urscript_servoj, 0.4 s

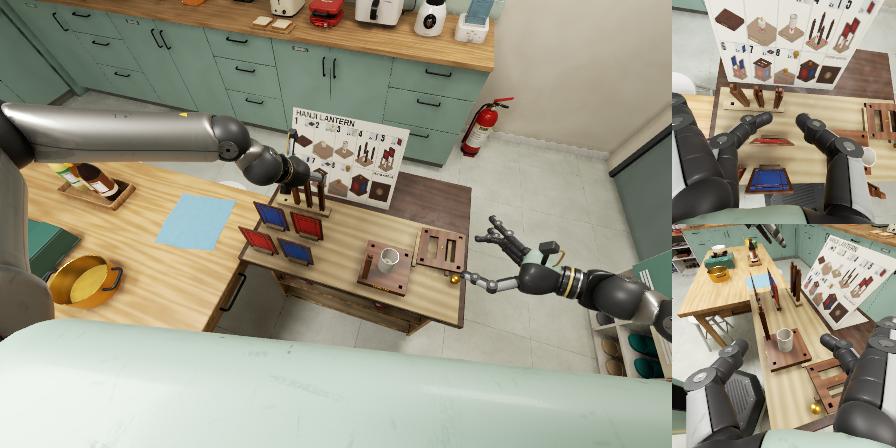R joints 30 95 -80 117 7 34 139, 400 -284 305, 42 83 -37, 90 -44 2, 85, tips 0 -52 145, 23 100 131, 0 50 147, -23 100 131. L joints 89 46 -109 114 -40 -36 -138, 606 132 303, 61 -21 -77, -23 -97 8, 26, tips 0 23 145, 23 -102 129, 0 -21 146, -23 -103 129. Torso joints 918. Base. Head 6 58. Camera 123 5 850, 52 5 -85, 10 -100 0
servoj([0.5191, 1.6503, -1.4044, 2.0399, 0.1211, 0.5880, 2.4249]) # right
rq_move(84) # right
set_thumb([0.000, -0.052, 0.145]) # right
set_index([0.023, 0.100, 0.131]) # right
set_middle([0.000, 0.050, 0.147]) # right
set_ring([-0.023, 0.100, 0.131]) # right
servoj([1.5492, 0.7951, -1.8999, 1.9884, -0.6982, -0.6308, -2.4008]) # left
rq_move(202) # left
set_thumb([0.000, 0.023, 0.145]) # left
set_index([0.023, -0.102, 0.129]) # left
set_middle([0.000, -0.021, 0.146]) # left
set_ring([-0.023, -0.103, 0.129]) # left
set_torso([0.918])
set_base([0.000, 0.000, 0.0000])
set_head([0.0973, 1.0162])

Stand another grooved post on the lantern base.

servoj([0.5201, 1.6512, -1.4035, 2.0403, 0.1204, 0.5885, 2.4259]) # right
rq_move(83) # right
set_thumb([0.000, -0.053, 0.145]) # right
set_index([0.023, 0.103, 0.129]) # right
set_ring([-0.023, 0.103, 0.129]) # right
servoj([1.5000, 0.9656, -1.8675, 1.9780, -0.5929, -0.6291, -2.6352]) # left
set_index([0.023, -0.102, 0.130]) # left
set_ring([-0.023, -0.102, 0.130]) # left
set_base([0.000, 0.000, -0.0001])
